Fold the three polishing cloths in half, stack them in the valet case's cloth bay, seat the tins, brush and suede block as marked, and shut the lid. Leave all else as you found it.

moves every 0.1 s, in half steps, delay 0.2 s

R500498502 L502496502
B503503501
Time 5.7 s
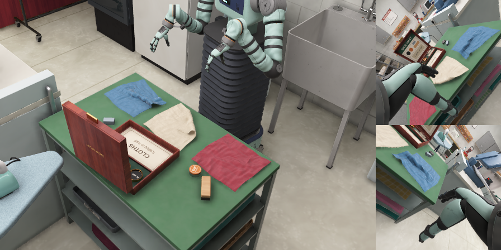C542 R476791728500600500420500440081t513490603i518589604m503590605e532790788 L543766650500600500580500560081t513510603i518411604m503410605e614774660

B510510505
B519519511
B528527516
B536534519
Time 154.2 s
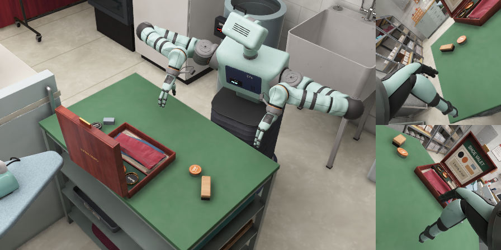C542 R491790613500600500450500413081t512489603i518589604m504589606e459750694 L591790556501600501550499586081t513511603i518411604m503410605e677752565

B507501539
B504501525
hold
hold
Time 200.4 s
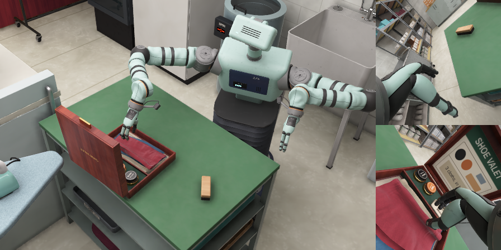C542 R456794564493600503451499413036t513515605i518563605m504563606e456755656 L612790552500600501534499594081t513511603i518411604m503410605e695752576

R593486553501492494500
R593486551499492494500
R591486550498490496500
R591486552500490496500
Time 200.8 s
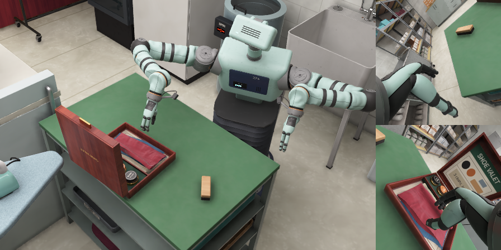C542 R474792573496600501456499410036t513515605i518563605m504563606e456751662 L612790552500600501534499594081t513511603i518411604m503410605e695752576

R591486552501490494500
R585488548501490494500
R576490543500492496500
R558490535500494496500
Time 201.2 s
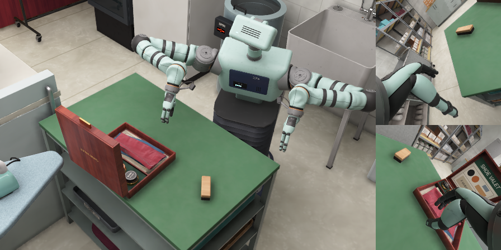C542 R496789586498600500463500407036t513515605i518563605m504563606e457748665 L612790552500600501534499594081t513511603i518411604m503410605e695752576

R540492523500496498500
R523496513500498498500
hold
hold
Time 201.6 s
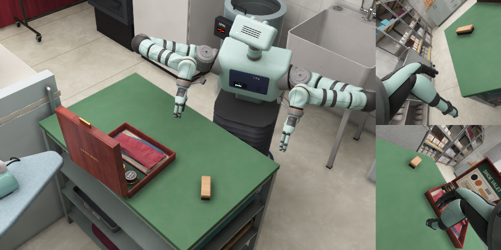C542 R505788591500600500466500406036t513515605i518563605m504563606e457747663 L612790552500600501534499594081t513511603i518411604m503410605e695752576

hold
hold
hold
R500498500
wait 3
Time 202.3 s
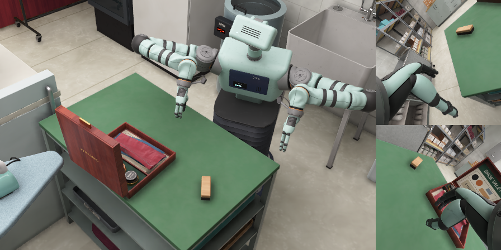C542 R505788591500600500466500406036t513515605i518563605m504563606e457747663 L612790552500600501534499594081t513511603i518411604m503410605e695752576

B500501505
B501505518
B503510535
R506496499 B504514550
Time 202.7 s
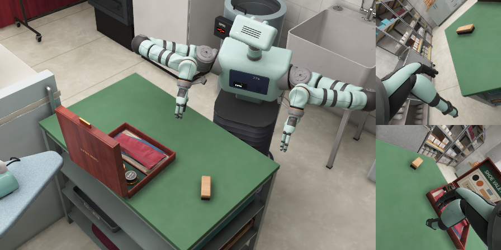C542 R506788589500600500467500406036t513515605i518563605m504563606e457747662 L613790553501600501533499594081t513511603i518411604m503410605e695752577

B504516558
B504517559
B504515554
B503511542
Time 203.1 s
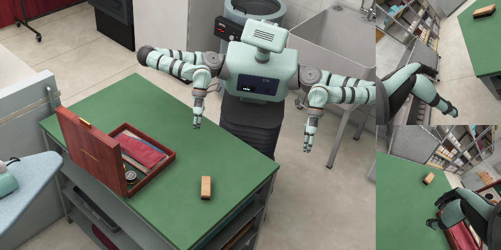C542 R527788572500600500482500402036t513515605i518563605m504563606e465747640 L638790553500600501518499598081t513511603i518411604m503410605e713752588

B501506524
hold
hold
hold
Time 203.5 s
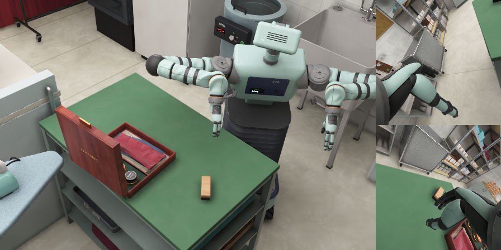C542 R542788564500600500493500400036t513515605i518563605m504563606e475747621 L655790556500600501507499600081t513511603i518411604m503410605e728752601

hold
hold
hold
hold
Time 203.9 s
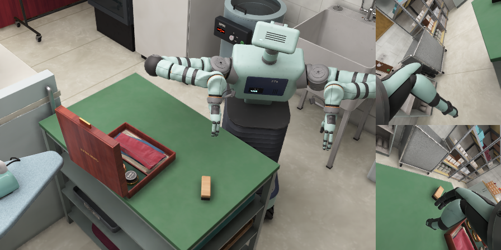C542 R541788564500600500493500400036t513515605i518563605m504563606e475747621 L654790556500600501507499600081t513511603i518411604m503410605e727752601

hold
R499500494500508500500t500496500i500504500m500504500
R498502484500516500500t500491500i500510500m500510500
R495504473500522500500t500489500i500511500m500511500
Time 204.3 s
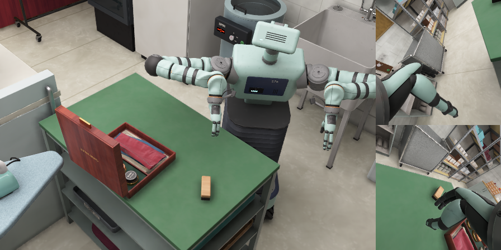C542 R541788564500600500492500400036t513515605i518563605m504563606e475747621 L654790556500600501508499600081t513511603i518411604m503410605e728752601

R494506467500528500500
R492506463498534500500
R492506463498536502500
R492508463500536502500
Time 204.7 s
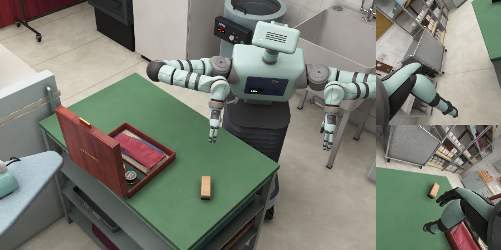C542 R540790557501600501473501404058t513504605i518574605m504574606e477749614 L654790556500600501508499600081t513511603i518411604m503410605e727752601

R492508461500536500500
R493506459498536500500
R492508461498536500500
R492508461500536502500
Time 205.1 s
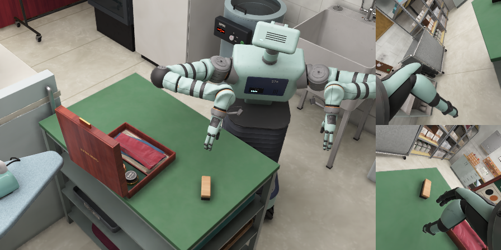C542 R538793546501600500444501417059t513503605i518575605m504575606e484749602 L654790556500600501507499600081t513511603i518411604m503410605e727752601

R492508461500536502500
R492506461498536500500
R492506461498536500500
R492508463498536502500
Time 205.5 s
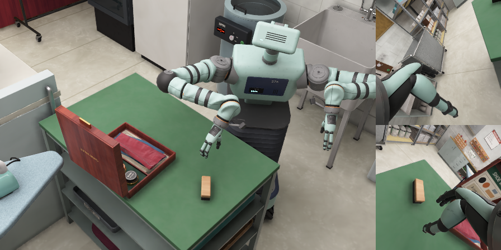C542 R536795538500600501425501433059t513503605i518575605m504575606e489749595 L654790556500600501507499600081t513511603i518411604m503410605e728752601

R492508463500536502500
R492506461500534500500
R492508461498534500500e544490469
R492508465498536500500e550476471
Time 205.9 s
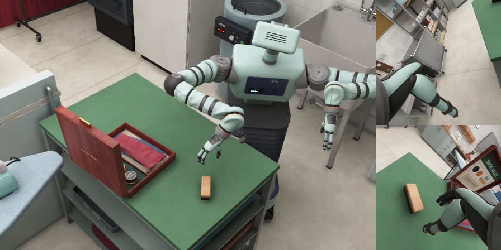C542 R534797529500600501410500457059t513503605i518575605m504575606e497747588 L654790556500600501507499600081t513511603i518411604m503410605e728752601

R494506467498536500500e553476472
R493508471498536500500e557476472
R493508473500534502500e561478475
R493508473500530502500e559488476
